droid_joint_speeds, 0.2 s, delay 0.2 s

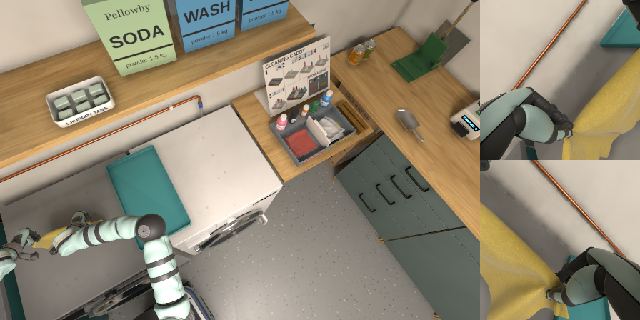R joints 110 48 -94 95 92 -87 119, 594 -102 151, 2 0 -100, 96 -28 2, 0, tips 13 32 105, 19 41 105, 3 41 105. L joints 110 46 -95 80 96 -58 66, 645 68 165, 2 -1 -100, -96 28 -2, 0, tips 12 -35 105, 19 -40 105, 3 -40 105. Torso joints 223. Base. Camera 116 -453 1234, 28 -27 -92, -60 -80 4

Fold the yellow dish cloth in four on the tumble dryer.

[0.08, 0.07, -0.05, 0.33, 0.05, -0.13, 0.19, 1.00, 0.000, 0.000, 0.000, 0.000, 0.000, 0.000, 0.000, 0.000, 0.000, 0.10, 0.18, -0.07, 0.48, -0.13, -0.14, 0.46, 1.00, 0.000, 0.000, 0.000, 0.000, 0.000, 0.000, 0.000, 0.000, 0.000, 0.000, 0.000, 0.000, 0.00]
